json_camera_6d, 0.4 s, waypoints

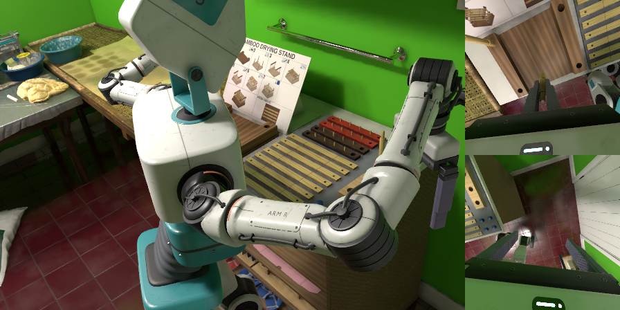R 359 86 871, 13 82 56, 24 52 -82, 128. L -115 -190 1634, 13 82 55, 41 46 -79, 15. Base. Camera 923, -13 -82 -56
{"right": {"position": [0.359, 0.086, 0.871], "rotation": [0.962, -0.240, 0.130, 0.241, 0.523, -0.818], "gripper": 0.128}, "left": {"position": [-0.115, -0.190, 1.634], "rotation": [0.902, -0.332, 0.275, 0.410, 0.462, -0.787], "gripper": 0.015}, "base": [0.000, 0.000, 0.000]}

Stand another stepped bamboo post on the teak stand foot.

{"right": {"position": [0.359, 0.086, 0.871], "rotation": [0.962, -0.239, 0.130, 0.240, 0.522, -0.818], "gripper": 0.128}, "left": {"position": [-0.205, -0.207, 1.701], "rotation": [0.898, -0.337, 0.284, 0.421, 0.466, -0.778], "gripper": 0.000}, "base": [0.000, 0.000, 0.000]}
